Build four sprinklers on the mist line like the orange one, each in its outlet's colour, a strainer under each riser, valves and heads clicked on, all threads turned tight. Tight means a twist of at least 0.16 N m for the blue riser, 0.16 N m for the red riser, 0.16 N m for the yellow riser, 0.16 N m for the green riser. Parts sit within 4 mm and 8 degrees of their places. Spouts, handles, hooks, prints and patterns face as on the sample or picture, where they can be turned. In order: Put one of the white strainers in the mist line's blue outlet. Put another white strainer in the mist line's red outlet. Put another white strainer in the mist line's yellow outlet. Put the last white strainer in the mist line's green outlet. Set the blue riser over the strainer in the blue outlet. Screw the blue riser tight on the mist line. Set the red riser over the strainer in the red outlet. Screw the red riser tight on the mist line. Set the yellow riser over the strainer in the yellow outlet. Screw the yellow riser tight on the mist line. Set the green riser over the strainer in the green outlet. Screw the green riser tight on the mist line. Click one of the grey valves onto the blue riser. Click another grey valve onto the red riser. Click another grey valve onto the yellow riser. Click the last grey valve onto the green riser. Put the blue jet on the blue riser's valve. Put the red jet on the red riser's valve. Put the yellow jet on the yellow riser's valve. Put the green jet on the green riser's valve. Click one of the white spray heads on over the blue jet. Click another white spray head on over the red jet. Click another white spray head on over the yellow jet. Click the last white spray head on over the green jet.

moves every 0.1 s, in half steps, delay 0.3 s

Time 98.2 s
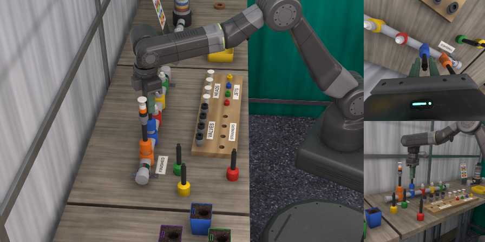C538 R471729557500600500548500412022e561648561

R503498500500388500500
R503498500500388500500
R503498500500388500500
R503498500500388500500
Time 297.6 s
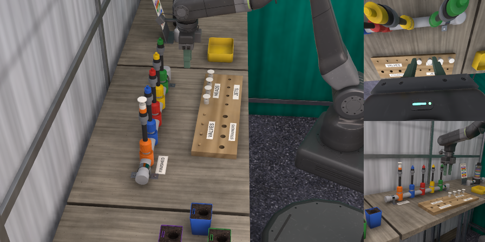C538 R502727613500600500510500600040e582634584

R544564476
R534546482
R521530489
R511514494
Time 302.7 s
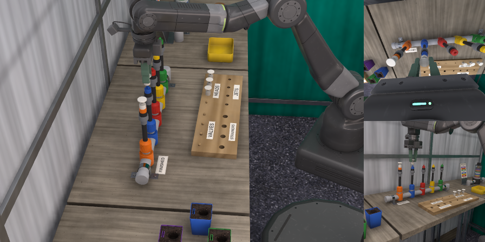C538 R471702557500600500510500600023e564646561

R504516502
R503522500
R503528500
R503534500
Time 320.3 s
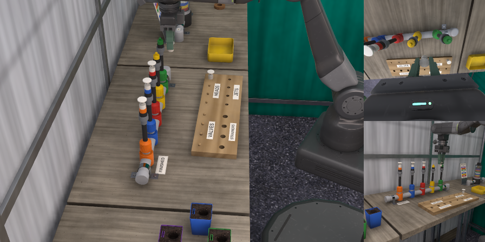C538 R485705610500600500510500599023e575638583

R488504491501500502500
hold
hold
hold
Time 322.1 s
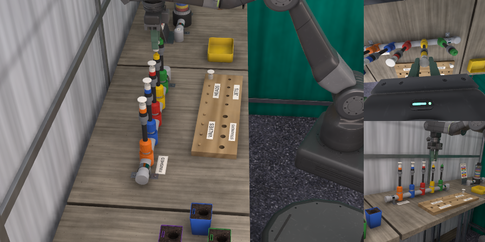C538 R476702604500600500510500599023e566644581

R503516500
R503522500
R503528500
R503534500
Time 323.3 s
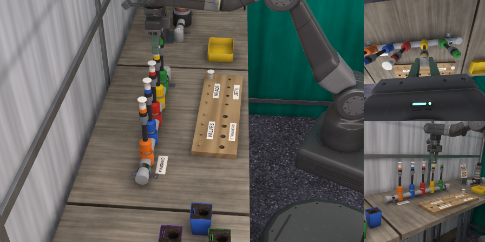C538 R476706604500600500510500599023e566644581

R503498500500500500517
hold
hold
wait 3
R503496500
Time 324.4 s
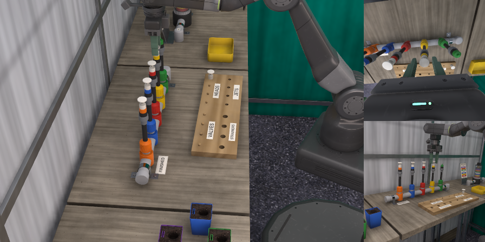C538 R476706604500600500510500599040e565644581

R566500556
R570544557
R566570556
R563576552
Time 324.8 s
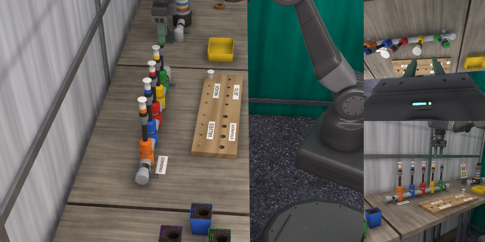C538 R483697610500600500510500599040e570640582

R562578551
R561580549
R559580548
R559582548
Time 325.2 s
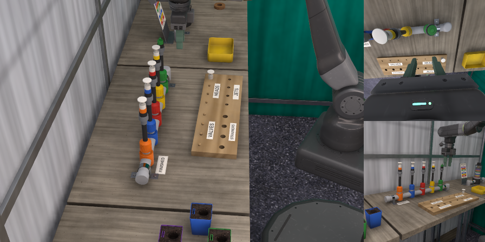C538 R497712622500600500510500599040e580635586

R561582549
R559580548
R555576546
R551568539
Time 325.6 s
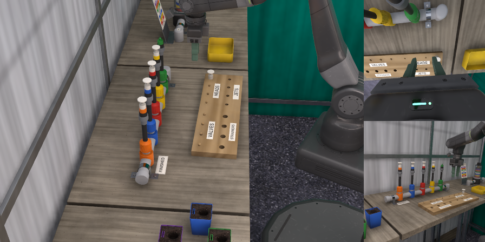C538 R509730633500600500510500599040e583634590

R538550529
R525530519
R512514509
hold
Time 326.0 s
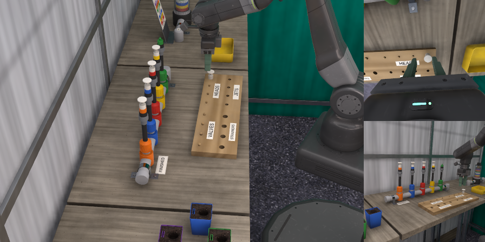C538 R520746642500600500510500599040e582636596

hold
hold
hold
hold
R500498497
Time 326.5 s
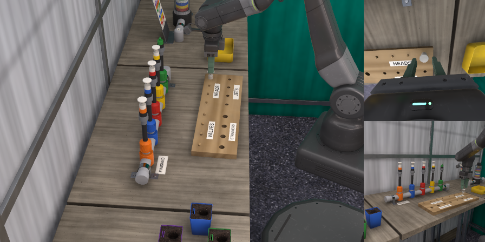C538 R522749644500600500510500599040e582636598

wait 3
R503512500
R503524500
R502528499
R502524499
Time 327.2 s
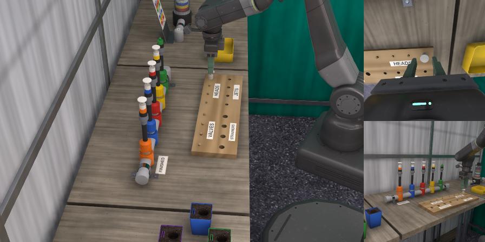C538 R522749643500600500510500599040e582636598

R502514499
hold
hold
R502498499500500500477
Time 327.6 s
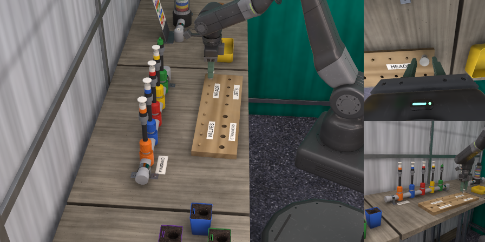C538 R522755643500600500510500599040e579638599

hold
hold
hold
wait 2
R502496499
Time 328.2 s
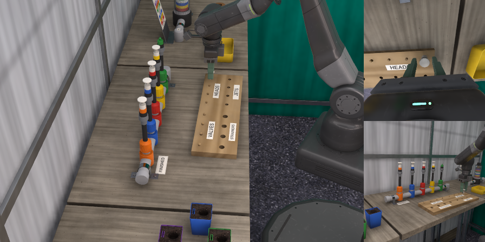C538 R522755643500600500510500599040e579638599

R502478499
R499454498500500500490
R481430492
R461414485
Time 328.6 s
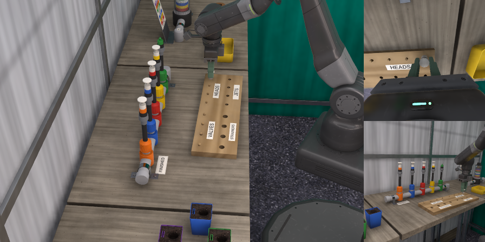C538 R522755643500600500510500599024e579638599

R448406482
R446408479
R446408479
R446406479
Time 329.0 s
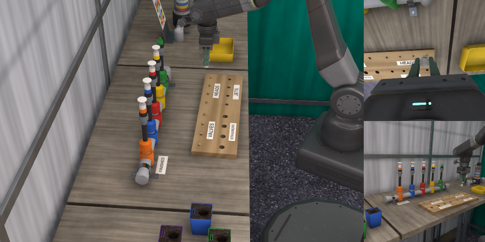C538 R516739641500600500510500599023e583635596

R444408480
R440412478
R433420476
R425432472
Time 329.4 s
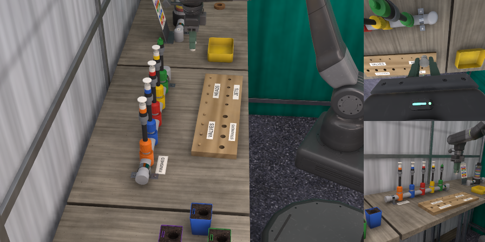C538 R504719637500600500510500599023e582635593

R425456472
R429478474
R447494480
R466502486
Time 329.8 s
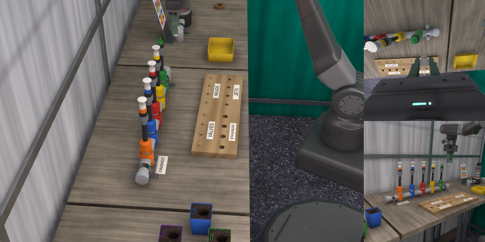C538 R489703632501600500510500599023e574640592

R486502495
hold
R503500500
hold
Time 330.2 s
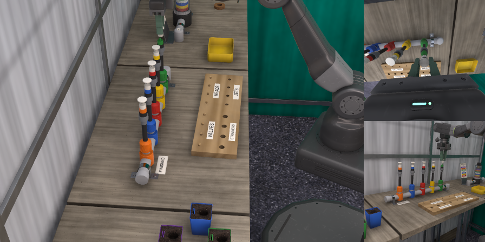C538 R478702628501600500510500600023e563647591

hold
hold
hold
R504498502
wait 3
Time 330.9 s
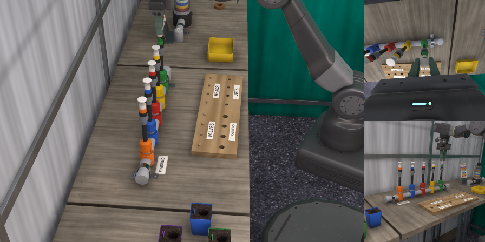C538 R478702628500600500510500599023e563647591

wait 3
R503502500
R503506500
R503510500
R502512499
R502518499
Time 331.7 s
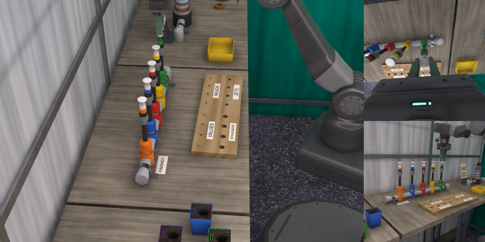C538 R478702628500600500510500599023e563647591

R503522500
R503530500
R501538502
R502538499499500498500
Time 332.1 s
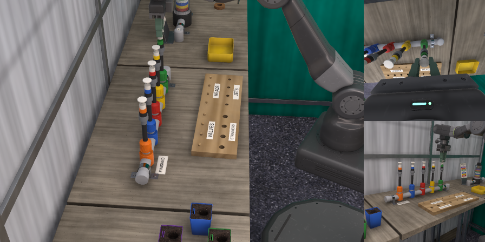C538 R478705628500600500510500599023e563647591

R500532500
R502514499
R500502500
R502500499
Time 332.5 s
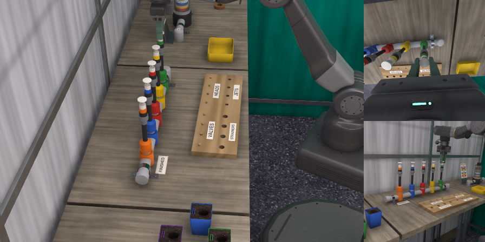C538 R478706628499600501510499599024e564646591

hold
hold
R503500500500500500527
hold
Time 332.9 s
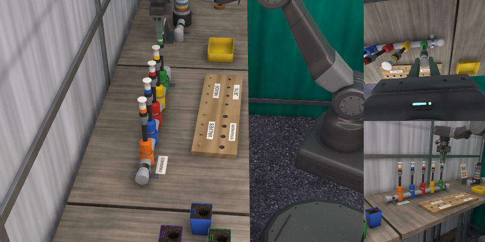C538 R478706628500600500510500599023e563647591

hold
hold
hold
hold
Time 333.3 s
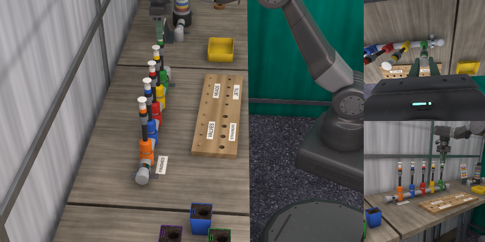C538 R478706628500600500510500599023e563647591

R502486499
R502464499
R523454497
R562458495
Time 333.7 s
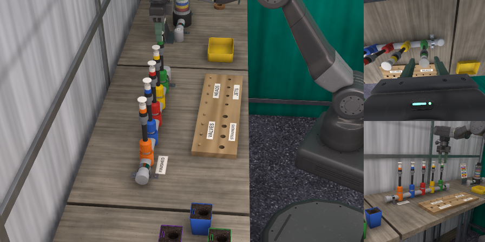C538 R478706628500600500510500599050e563647591

R595468492
R608480490
R611492490
R611496490
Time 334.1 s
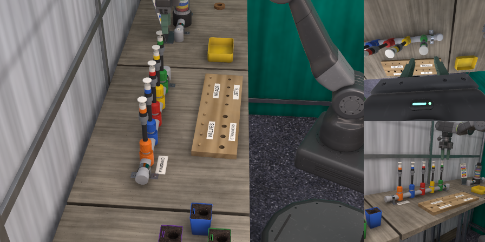C538 R486698627500600500510500599050e569643590

R613498489
R613498489
R608498490
R601498490
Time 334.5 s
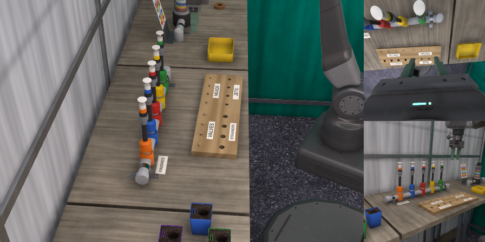C538 R510697625500600500510500600050e591630586

R582498492
R556498494
R532500496
hold
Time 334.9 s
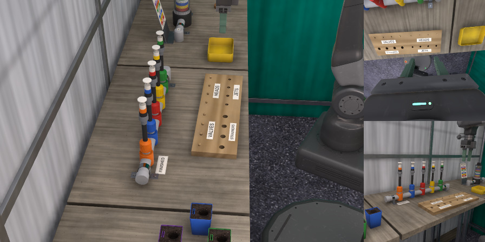C538 R532697623500600500510500600050e612624581

R503500500
hold
hold
hold
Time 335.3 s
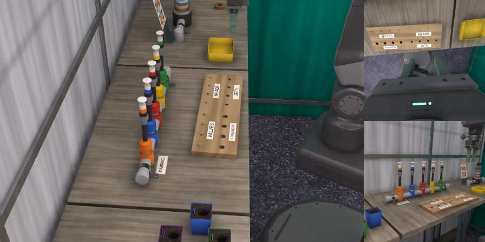C538 R538697622500600500510500599050e619623579

hold
R499498498
hold
hold
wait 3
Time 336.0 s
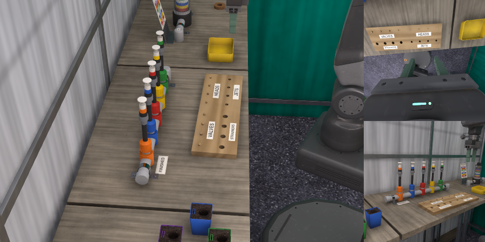C538 R538696622500600500510500599050e618623579

hold
hold
hold
hold
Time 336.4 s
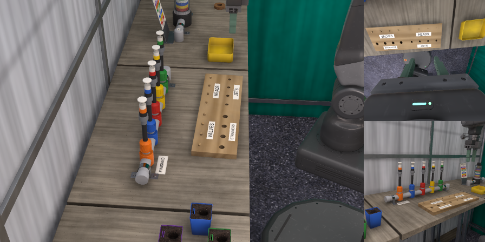C538 R538696622500600500510500599050e618623579

hold
hold
hold
hold
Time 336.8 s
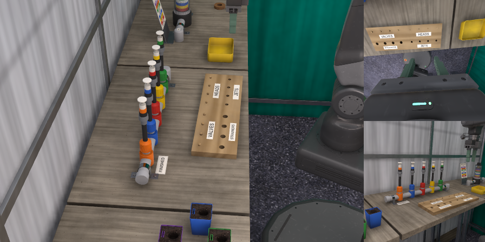C538 R538696622500600500510500599050e618623579

done
